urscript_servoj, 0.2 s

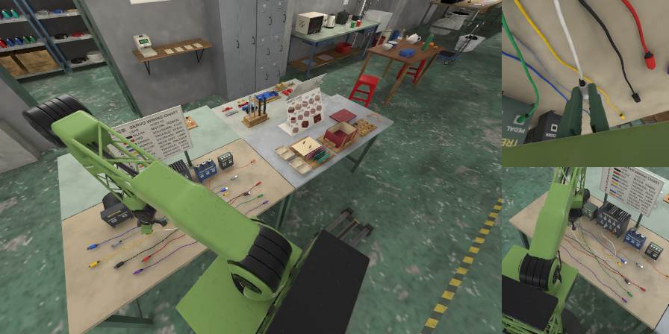R joints -9 69 127 -25 -33 -19, 684 156 47, 21 27 -94, -78 63 1, 12. Torso joints 924. Base. Camera -12 133 1062, 40 -52 -75, -79 -61 0
servoj([-0.1574, 1.2021, 2.2157, -0.4413, -0.5835, -0.3233])
rq_move(225)
set_torso([0.924])
set_base([0.000, 0.000, 0.0000])

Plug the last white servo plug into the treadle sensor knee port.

servoj([-0.1485, 1.1967, 2.2085, -0.3111, -0.5940, -0.2263])
rq_move(255)
